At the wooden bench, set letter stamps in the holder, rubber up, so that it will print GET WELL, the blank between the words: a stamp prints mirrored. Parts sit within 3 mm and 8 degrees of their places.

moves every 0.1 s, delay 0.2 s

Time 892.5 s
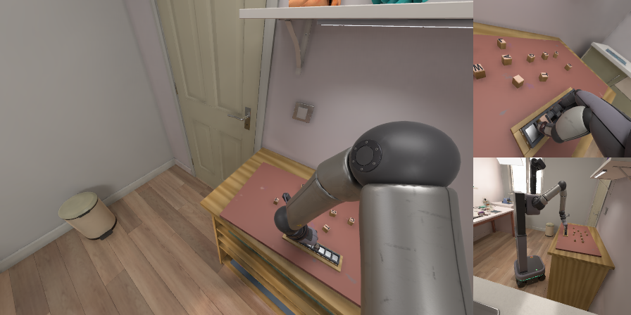C540 R552646319494595532595515473004t516526605i514548603m506538553r489596600e544533288 E500540

hold
hold
hold
hold
R499505501495499500500
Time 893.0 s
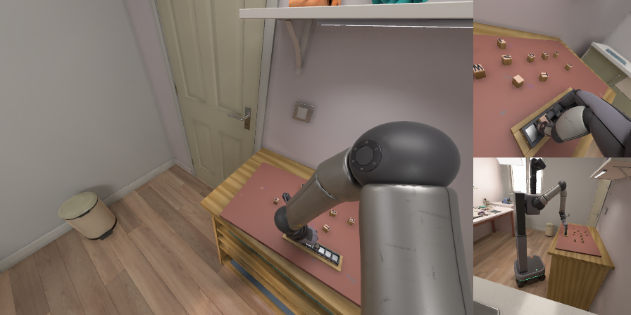C540 R552646319494595532595515473004t516526605i514548603m506538553r489596600e544533288 E500540

R499506502491498500500
R499507503489498500500
R499508503489498500500
R499509502
hold
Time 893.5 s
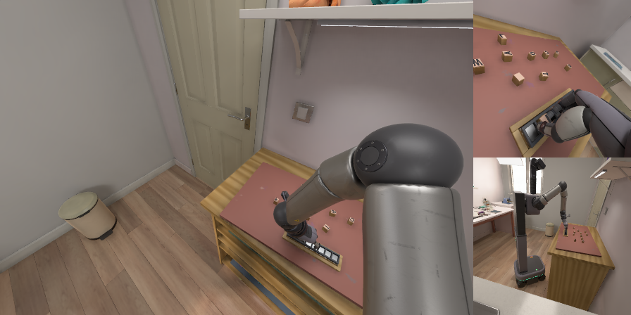C540 R552647319494597523596512473004t517526605i514548603m506538553r489596600e546534289 E500540

R499508501498499500500
hold
hold
hold
hold
hold
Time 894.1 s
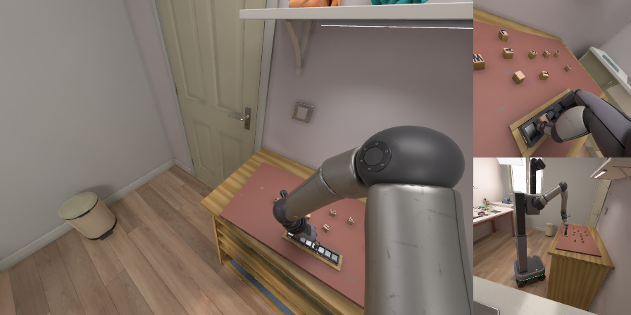C540 R552647319494598519596511474004t517527605i514548603m506538553r488596600e548535290 E500540

R499510501499500499500
R499511501499500498500
hold
hold
R500511501
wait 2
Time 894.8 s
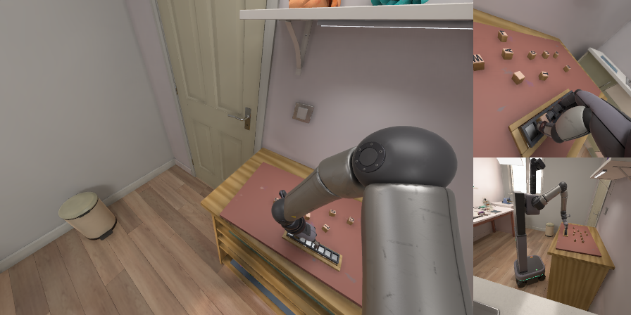C540 R552647319496598519596509473003t517527604i514548602m506538553r488596600e547535291 E500540

hold
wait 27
R500509501504498501500e490502502
R500508500508497503500e486498500
R500508500509497504500e489497499
R500508500507498506500
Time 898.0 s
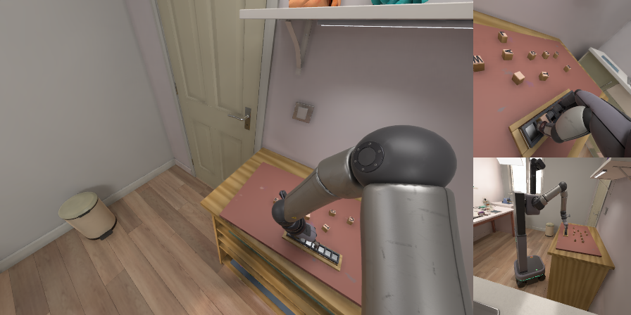C540 R552647319495598522596510475004t517527604i514548602m506538553r488596600e546535290 E500540

hold
R499507501502499503500
hold
Rr498498502
Rr498496502
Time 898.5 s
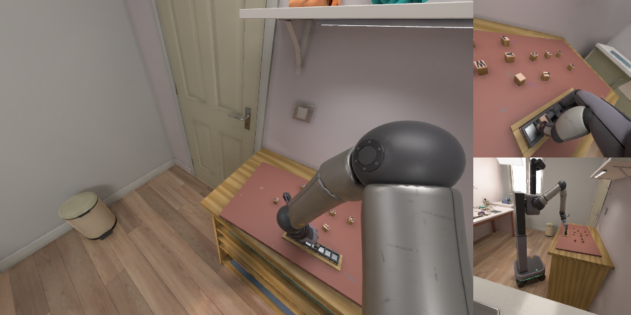C540 R552647319491595529596516477004t517526605i514548603m506538553r490597599e544533288 E500540

Rr497495503
R499508501r496494502
Rr496493502
hold
R499508501501500504500r501499500
R499508501502500506500
Rr502499501
R499508501502499504500r501498502
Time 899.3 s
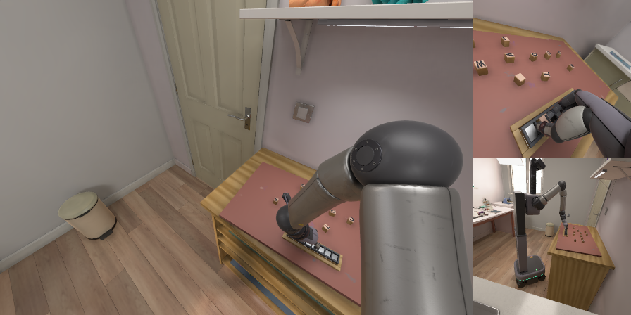C540 R552647319491595529596516477004t517526605i514547602m506538553r488596600e544533288 E500540

Rr498496503
Rr495494504
hold
Rr494496501
Rr491497500
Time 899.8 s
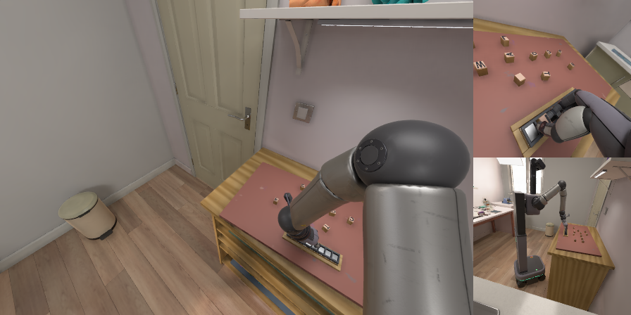C540 R552647319490595530596518477004t517526605i514548603m506538553r492598600e545532288 E500540

Rr489498499
Rr489495500
R499508501502500505500r490493502
R499508501503500507500i506469481r491493503
Rr502498503
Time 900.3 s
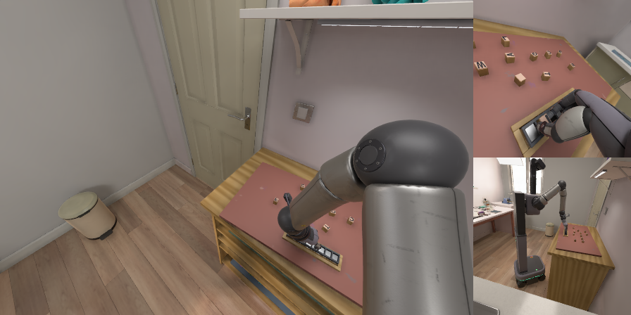C540 R552647319490595530596518478004t517526605i514548603m506538553r488597598e544532288 E500540

R499509501r503493505
hold
Rr501492504
Rr499492504
Rr499492504
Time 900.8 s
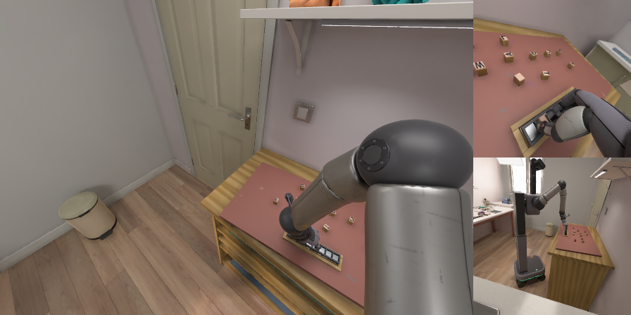C540 R552646319488594531595519477004t517527605i514548603m506538553r492598599e545532288 E500540

hold
Rr499492504
Rr499492504
R499509503503499505500r500492504
R499508503503499506500
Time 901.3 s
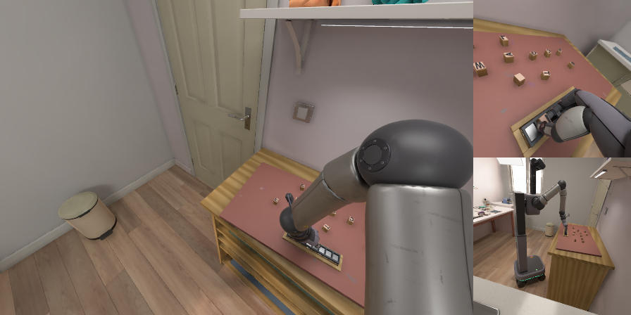C540 R552647319488594532595520477004t517526605i514548603m506538553r495599599e545532288 E500540

R499508502503499507500r500492504
hold
hold
hold
R499509503
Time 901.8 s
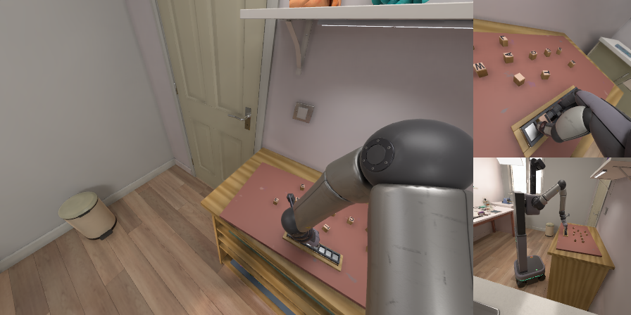C540 R552647319486593533595522477004t517526605i514548603m506538553r498600599e546532287 E500540

Rr499492504
hold
Rr500492504
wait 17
R498508504499498500500
R498507505495498496500
R497506505491497494500
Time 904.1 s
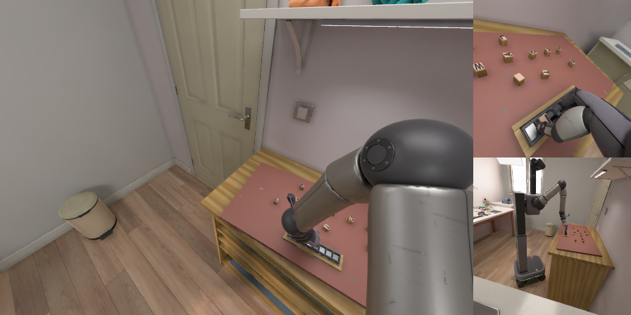C540 R553647319486593533595522477004t516526605i514548603m506538553r499600599e546531287 E500540

R496505505487497494500
R497505505483497496500r500496502
R497505505481497499500
R498505504482498501500r500496502
R498506503486498502500i504479490
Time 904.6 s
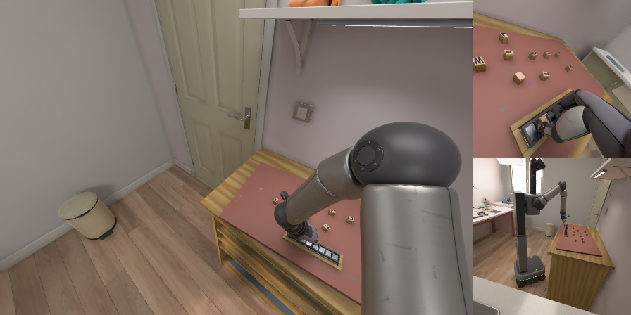C540 R552646319494598520597511477004t516527605i514548603m506538553r498594602e545534289 E500540

R498506502491499501500
hold
hold
hold
R501506499
